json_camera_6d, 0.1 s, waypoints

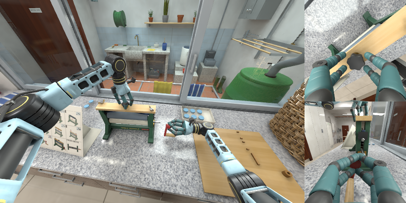R 110 156 629, -100 -6 6, 8 -65 75, 0, tips 20 3 127, 19 10 133, -19 5 129, -19 -6 129. L -153 9 571, 1 77 64, 72 44 -54, 41, tips 18 28 131, 19 -29 131, -19 -28 131, -19 28 131. Base. Camera 634, 0 -76 -65
{"right": {"position": [0.110, 0.156, 0.629], "rotation": [0.006, -0.754, -0.657, 0.081, -0.654, 0.752], "gripper": 0.000, "thumb": [0.020, 0.003, 0.127], "index": [0.019, 0.010, 0.133], "middle": [-0.019, 0.005, 0.129], "ring": [-0.019, -0.006, 0.129]}, "left": {"position": [-0.153, 0.009, 0.571], "rotation": [0.697, -0.467, 0.545, 0.717, 0.443, -0.538], "gripper": 0.041, "thumb": [0.018, 0.028, 0.131], "index": [0.019, -0.029, 0.131], "middle": [-0.019, -0.028, 0.131], "ring": [-0.019, 0.028, 0.131]}, "base": [0.000, 0.000, 0.000]}

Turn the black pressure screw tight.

{"right": {"position": [0.110, 0.156, 0.629], "rotation": [-0.009, -0.754, -0.657, 0.080, -0.656, 0.751], "gripper": 0.000, "thumb": [0.019, 0.012, 0.122], "index": [0.019, -0.018, 0.116], "middle": [-0.019, -0.014, 0.118], "ring": [-0.019, 0.015, 0.117]}, "left": {"position": [-0.153, 0.009, 0.571], "rotation": [-0.037, -0.640, 0.768, 0.999, -0.035, 0.019], "gripper": 0.034, "thumb": [0.018, 0.022, 0.131], "index": [0.019, -0.023, 0.131], "middle": [-0.019, -0.022, 0.131], "ring": [-0.019, 0.022, 0.131]}, "base": [0.001, 0.000, 0.001]}
